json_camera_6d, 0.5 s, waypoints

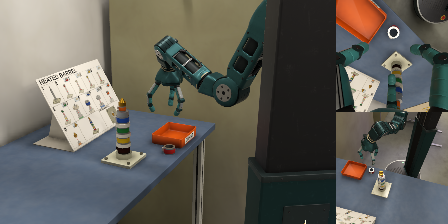R -4 -15 1526, -8 93 36, -26 33 -91, 87, tips 0 -57 153, 42 24 152, -43 25 153. Base. Camera 652, 0 -95 -32
{"arm": {"position": [-0.004, -0.015, 1.526], "rotation": [0.961, 0.170, -0.217, -0.263, 0.327, -0.908], "gripper": 0.087, "thumb": [0.000, -0.057, 0.153], "index": [0.042, 0.024, 0.152], "middle": [-0.043, 0.025, 0.153]}, "base": [0.000, 0.000, 0.000]}

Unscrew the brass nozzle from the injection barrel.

{"arm": {"position": [-0.043, -0.068, 1.494], "rotation": [0.981, -0.056, 0.184, 0.192, 0.317, -0.929], "gripper": 0.053, "thumb": [0.000, -0.037, 0.143], "index": [0.028, 0.017, 0.137], "middle": [-0.029, 0.017, 0.138]}, "base": [0.000, 0.000, 0.000]}
